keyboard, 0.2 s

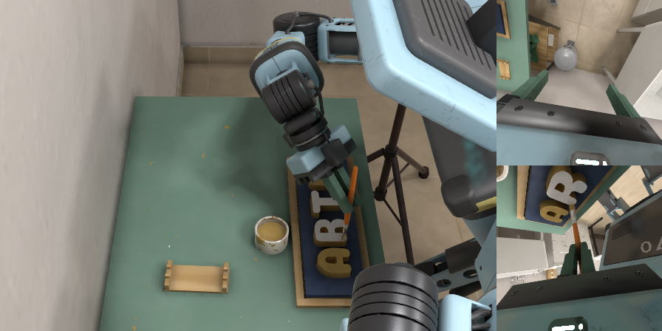R 188 881 732, 52 70 -50, 70 -1 71, 9. L 124 686 275, 0 100 0, 2 0 -100, 110. Base. Camera 1016, 1 73 68, 100 -2 0

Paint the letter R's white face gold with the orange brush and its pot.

R> x9
